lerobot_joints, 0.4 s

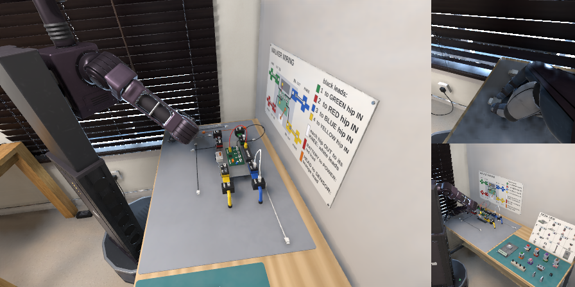R joints 20 46 -64 94 98 -31 -20, 323 -56 11, -42 49 -76, 76 65 0, 1, tips 14 28 105, 13 48 105, 6 36 59, -8 34 53, -18 33 48. Torso joints 714. Base. Camera -259 -829 646, 64 49 -60, 56 -82 -8
{"j1.pos": 19.6, "j2.pos": 46.1, "j3.pos": -63.8, "j4.pos": 94.0, "j5.pos": 98.1, "j6.pos": -31.3, "j7.pos": -20.1, "grip.pos": 2, "thumb_x.pos": 13.7, "thumb_y.pos": 28.3, "thumb_z.pos": 104.6, "index_x.pos": 13.3, "index_y.pos": 48.2, "index_z.pos": 105.5, "middle_x.pos": 5.6, "middle_y.pos": 36.4, "middle_z.pos": 59.1, "ring_x.pos": -8.2, "ring_y.pos": 33.9, "ring_z.pos": 52.9, "little_x.pos": -17.5, "little_y.pos": 33.2, "little_z.pos": 47.8, "t1.pos": 713.9, "forward.pos": 0.0, "left.pos": 0.0, "turn_left.pos": 0.0}

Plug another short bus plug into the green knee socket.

{"j1.pos": 19.6, "j2.pos": 46.3, "j3.pos": -63.9, "j4.pos": 94.4, "j5.pos": 97.7, "j6.pos": -31.0, "j7.pos": -19.5, "grip.pos": 0, "thumb_x.pos": 14.8, "thumb_y.pos": 50.1, "thumb_z.pos": 96.0, "index_x.pos": 17.1, "index_y.pos": 27.4, "index_z.pos": 95.6, "middle_x.pos": 5.6, "middle_y.pos": 36.5, "middle_z.pos": 54.8, "ring_x.pos": -8.1, "ring_y.pos": 34.0, "ring_z.pos": 49.9, "little_x.pos": -17.5, "little_y.pos": 33.7, "little_z.pos": 44.8, "t1.pos": 713.8, "forward.pos": -0.1, "left.pos": 0.0, "turn_left.pos": 0.0}
